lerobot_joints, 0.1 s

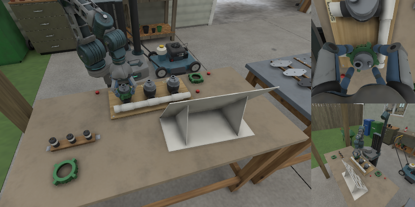R joints 47 -82 -15 140 0 54 82, 356 6 100, 0 0 -100, 68 -73 0, 85, tips 0 -50 157, 50 0 157, 0 54 157, -53 0 158. Torso joints 584. Base. Camera 1021 -12 647, -67 19 -72, 28 96 -1
{"j1.pos": 47.2, "j2.pos": -82.0, "j3.pos": -14.7, "j4.pos": 140.2, "j5.pos": -0.1, "j6.pos": 54.2, "j7.pos": 82.1, "grip.pos": 53, "thumb_x.pos": 0.0, "thumb_y.pos": -50.2, "thumb_z.pos": 156.7, "index_x.pos": 50.3, "index_y.pos": 0.0, "index_z.pos": 157.2, "middle_x.pos": 0.0, "middle_y.pos": 53.9, "middle_z.pos": 157.4, "ring_x.pos": -53.4, "ring_y.pos": 0.0, "ring_z.pos": 157.6, "t1.pos": 584.4, "forward.pos": 0.0, "left.pos": 0.0, "turn_left.pos": 0.0}

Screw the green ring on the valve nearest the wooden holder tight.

{"j1.pos": 47.6, "j2.pos": -82.4, "j3.pos": -15.0, "j4.pos": 139.2, "j5.pos": -0.2, "j6.pos": 55.6, "j7.pos": 59.3, "grip.pos": 58, "thumb_x.pos": 0.0, "thumb_y.pos": -55.7, "thumb_z.pos": 157.2, "index_x.pos": 56.5, "index_y.pos": 0.0, "index_z.pos": 157.2, "middle_x.pos": 0.0, "middle_y.pos": 56.9, "middle_z.pos": 157.5, "ring_x.pos": -56.3, "ring_y.pos": 0.0, "ring_z.pos": 157.7, "t1.pos": 584.3, "forward.pos": 0.1, "left.pos": 0.0, "turn_left.pos": 0.0}
